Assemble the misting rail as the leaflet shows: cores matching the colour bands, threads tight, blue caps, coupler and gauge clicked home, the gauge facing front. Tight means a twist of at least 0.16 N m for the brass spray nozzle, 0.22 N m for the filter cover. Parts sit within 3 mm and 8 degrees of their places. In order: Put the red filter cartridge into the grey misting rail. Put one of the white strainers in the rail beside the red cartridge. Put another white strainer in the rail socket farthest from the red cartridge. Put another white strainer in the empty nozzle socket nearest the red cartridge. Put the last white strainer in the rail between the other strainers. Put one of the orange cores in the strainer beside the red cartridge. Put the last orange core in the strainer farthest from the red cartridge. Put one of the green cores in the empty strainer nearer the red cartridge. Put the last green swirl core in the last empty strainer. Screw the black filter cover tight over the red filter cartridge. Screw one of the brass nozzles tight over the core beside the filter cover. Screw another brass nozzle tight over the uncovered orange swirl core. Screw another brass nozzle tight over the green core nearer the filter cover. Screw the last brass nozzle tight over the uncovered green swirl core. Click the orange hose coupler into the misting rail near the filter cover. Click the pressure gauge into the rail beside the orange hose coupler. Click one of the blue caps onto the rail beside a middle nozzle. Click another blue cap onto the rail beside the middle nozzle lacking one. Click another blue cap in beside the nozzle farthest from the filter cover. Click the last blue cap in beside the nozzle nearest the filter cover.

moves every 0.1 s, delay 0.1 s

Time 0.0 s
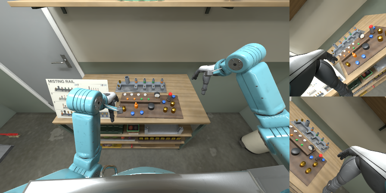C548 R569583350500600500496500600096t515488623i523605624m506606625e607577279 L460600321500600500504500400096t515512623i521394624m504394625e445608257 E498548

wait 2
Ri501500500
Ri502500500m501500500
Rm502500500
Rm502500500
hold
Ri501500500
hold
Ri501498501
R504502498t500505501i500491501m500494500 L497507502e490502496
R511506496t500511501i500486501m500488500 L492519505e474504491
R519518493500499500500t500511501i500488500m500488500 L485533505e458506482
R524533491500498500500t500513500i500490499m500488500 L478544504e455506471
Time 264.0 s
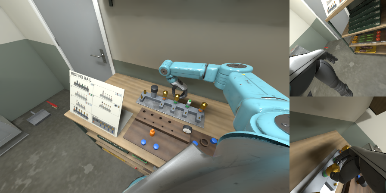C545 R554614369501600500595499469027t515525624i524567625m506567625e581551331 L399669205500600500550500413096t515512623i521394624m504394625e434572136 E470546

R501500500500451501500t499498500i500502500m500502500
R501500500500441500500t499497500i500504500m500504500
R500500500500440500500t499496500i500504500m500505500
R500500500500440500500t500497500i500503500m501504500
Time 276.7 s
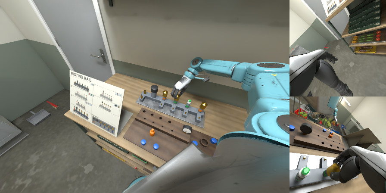C545 R554615369501600500406501467025t515526624i524566625m506567625e599546321 L399669205500600500550500413096t515512623i521394624m504394625e434572136 E470546

R501500500500553501500
R501500500501545501500
R501501500501540500500
R501501500501536500500
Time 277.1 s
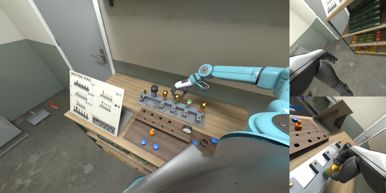C545 R554615369500600499408500538025t515526624i524566625m506567625e612541308 L399669205500600500550500413096t515512623i521394624m504394625e434572136 E470546

R501500500501533500500
R501500500500531500500
R501501500500531500500
R501501499500532499500
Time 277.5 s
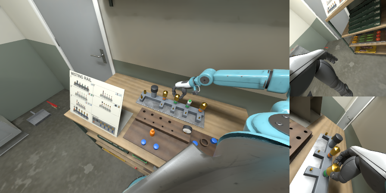C545 R554615369500600499436500577025t515526624i524566625m506567625e615539302 L399669205500600500550500413096t515512623i521394624m504394625e434572136 E470546

R501500499500534499500
R501500500500535500500
R501501500500542500500
R501501500500552499500
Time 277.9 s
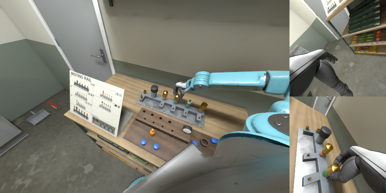C545 R554615369500600499480500598025t515526624i524566625m506567625e615539303 L399669205500600500550500413096t515512623i521394624m504394625e434572136 E470546

R500500500500559499500e474512534
R501500500500561500500
R501500500500561499500
R501500500500561499500e459511534
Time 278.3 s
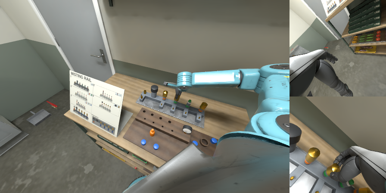C545 R554615369499600500560501580025t515526624i524566625m506566625e604544316 L399669205500600500550500413096t515512623i521394624m504394625e434572136 E470546

R501500499500553499500
R501500499500540499500
R501500498499525499500t509525492
hold
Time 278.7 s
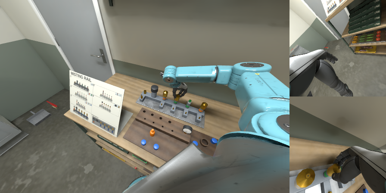C546 R554615370500600501597500525024t508527624i525564625m507568625e590548326 L399669205500600500550500413096t515512623i521394624m504394625e434572136 E470546

Rt513525492m499485494
R501500498500501500500
R501500498t514525492
hold
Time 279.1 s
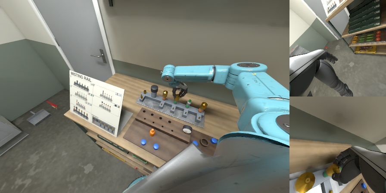C546 R554615369500600500598499520025t508527624i525565625m507567625e588549327 L399669205500600500550500413096t515512623i521394624m504394625e434572136 E470546

Rt514524492m498486495
Rt507512498i498494499m499493498
Rt499500500i500499500m500501500
Rt498499500i500501500
Rt498499499i500501499m501503500
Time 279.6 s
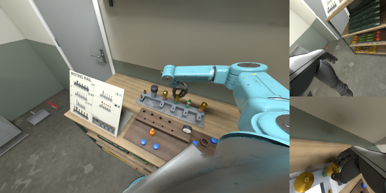C545 R554615369501600500598499520026t510525624i525566626m506566625e589549327 L399669205500600500550500413096t515512623i521394624m504394625e434572136 E470546

R500494500t500499499i500502499m501503500
R500484500t500497500i500503500m501504500
R499474500500495501500t503492500i499509500m500507500
R499468500500487500500t505494501i499507501m499505500
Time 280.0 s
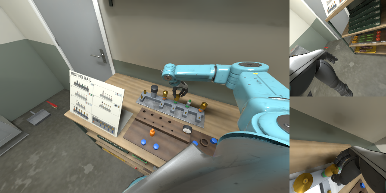C545 R554612369500600500598500519031t509523623i525568625m508570625e589548327 L399669205500600500550500413096t515512623i521394624m504394625e434572136 E470546

R499466499500478500500i499505500
R499468497500471500500t504500500
R498471494500467500500t502501500
R496475491500465500500
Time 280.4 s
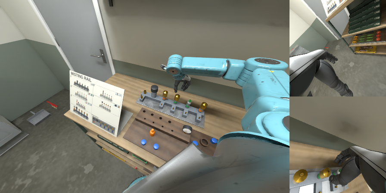C545 R554600369500600500591500541043t513517624i524575625m507575625e596543323 L399669205500600500550500413096t515512623i521394624m504394625e434572136 E470546

R494483487499464500500
R492492484499465500500t501500500
R492502482500466500500
R493511483500465500500
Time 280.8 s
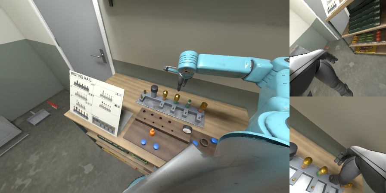C545 R552591363500600500554500584042t514518624i524575625m507575625e606540315 L399669205500600500550500413096t515512623i521394624m504394625e434572136 E470546

R493517485500464500500
R494521487499465501500
R495524489499465501500
R496527490500465501500e513499478
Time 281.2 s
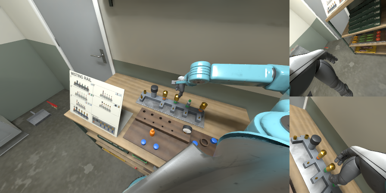C545 R549597357501600500505500600042t515518624i524575625m507575625e614538304 L399669205500600500550500413096t515512623i521394624m504394625e434572136 E470546

R497528492500468501500
R498528495500473501500
R500521498500483501500
R500510499500493500500
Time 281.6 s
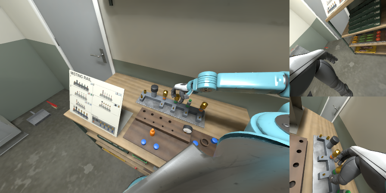C545 R547607353500600500460500592042t515518624i524575625m507575625e618537297 L399668204500600500550500413096t515512623i521394624m504394625e434571136 E470546

R500502500
hold
hold
B499502496
B497508485
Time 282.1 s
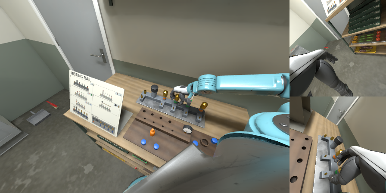C545 R547610353500600500454500589042t515518624i524575625m507575625e618537297 L399668204500600500550500413096t515512623i521394624m504394625e434571136 E470546

B494517470
B492526456
B490532445
B489537436
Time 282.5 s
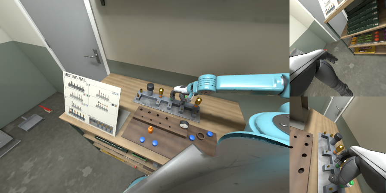C546 R547610353500600500454500589042t515518624i524575625m507575625e618537297 L399668204500600500550500413096t515512623i521394624m504394625e434571135 E470546

B488540430
B488542427
B488541429
B489539433
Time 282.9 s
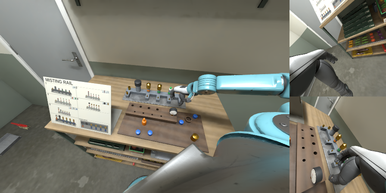C545 R547610353500600501454500589042t515518624i524575625m507575625e618537297 L399668205500600500550500413096t515512623i521394624m504394625e434571136 E470546

B490534440
B492528450
B493521463
B496513478
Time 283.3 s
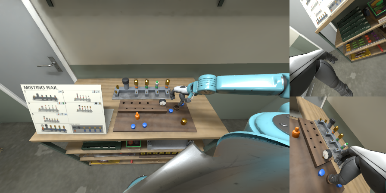C545 R547610353500600501454499589042t515518624i524575625m507575625e618537297 L399668205500600500550500413096t515512623i521394624m504394625e434571136 E470546

B498504492
hold
hold
hold
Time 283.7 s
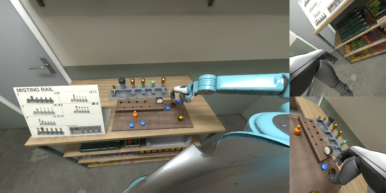C545 R547610353500600500454500589042t515518624i524575625m507575625e618537297 L399668204500600500550500413096t515512623i521394624m504394625e434571136 E470546

hold
hold
hold
R502490498500493500500
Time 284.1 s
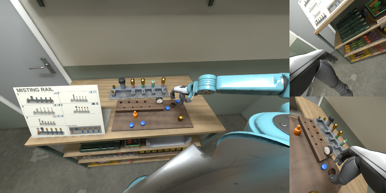C545 R547610353500600500454500589042t515518624i524575625m507575625e618537297 L399668204500600500550500413096t515512623i521394624m504394625e434571136 E470546

R504480494500486500500
R509482487500479500500
R514493481499474500500
R515505480499471500500
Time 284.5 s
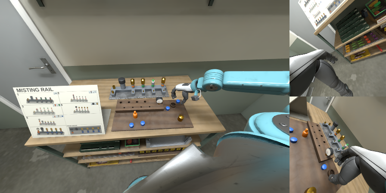C545 R548605351500600500443500582042t515518624i524575625m507575625e621534291 L399668204500600500550500413096t515512623i521394624m504394625e434571136 E470546

R515514482500470500500
R513521484500469500500e502503496
R511526486500468501500
R507529489500470501500
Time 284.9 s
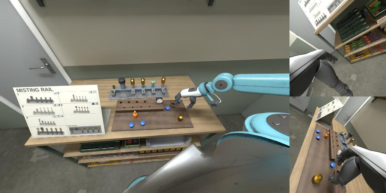C545 R555608343501600500415501552042t515518624i524575625m507575625e622531286 L399668204500600500550500413096t515512623i521394624m504394625e434571136 E470546

R505530492500475500500
R503524496500483500500
R501515498
R500507499
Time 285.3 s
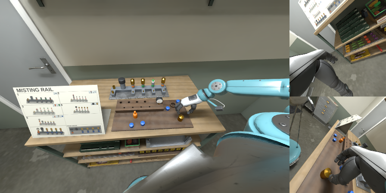C545 R558621339500600500401500513042t515518624i524575625m507575625e621536292 L399668204500600500550500413096t515512623i521394624m504394625e434571136 E470546

hold
hold
hold
hold
R501506501
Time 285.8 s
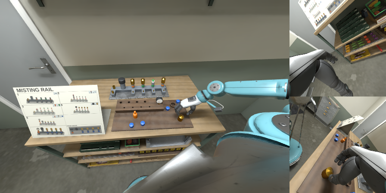C545 R558622339500600500401500512042t515518624i524575625m507575625e620536293 L399668204500600500550500413096t515512623i521394624m504394625e434571136 E470546

R501513502
R500520501
R500523500
R500518500
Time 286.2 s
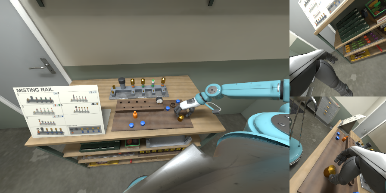C545 R558627339500600500401500512042t515518624i524575625m507575625e619538295 L399668204500600500550500413096t515512623i521394624m504394625e434571136 E470546

R500510501
hold
R500501500
hold
